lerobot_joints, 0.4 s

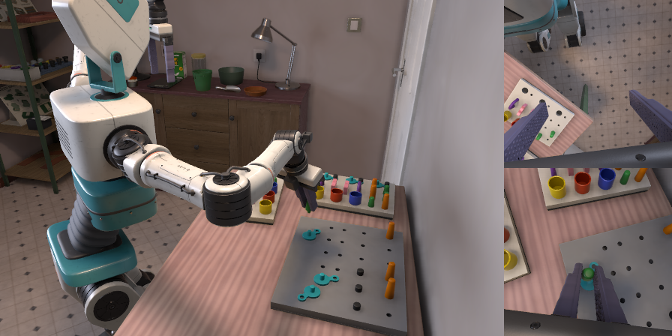R joints 111 81 -110 115 -96 64 21, 488 -365 929, 44 11 -89, 26 -97 0, 19. L joints 159 42 -114 101 143 -107 56, 309 209 1214, 0 0 -100, 0 100 0, 128. Torso joints 320. Camera -212 -1112 1555, 50 74 -45, 83 -56 0
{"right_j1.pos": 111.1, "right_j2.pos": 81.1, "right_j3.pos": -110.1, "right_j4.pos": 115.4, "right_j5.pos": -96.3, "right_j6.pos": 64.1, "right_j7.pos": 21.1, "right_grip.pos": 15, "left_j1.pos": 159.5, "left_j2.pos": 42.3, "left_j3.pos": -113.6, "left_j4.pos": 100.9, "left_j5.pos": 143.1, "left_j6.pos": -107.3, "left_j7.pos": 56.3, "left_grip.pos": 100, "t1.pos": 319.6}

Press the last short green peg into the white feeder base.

{"right_j1.pos": 109.5, "right_j2.pos": 67.0, "right_j3.pos": -110.0, "right_j4.pos": 118.3, "right_j5.pos": -99.6, "right_j6.pos": 62.1, "right_j7.pos": 35.2, "right_grip.pos": 0, "left_j1.pos": 159.5, "left_j2.pos": 42.5, "left_j3.pos": -113.6, "left_j4.pos": 101.1, "left_j5.pos": 143.1, "left_j6.pos": -107.2, "left_j7.pos": 56.3, "left_grip.pos": 100, "t1.pos": 320.4}
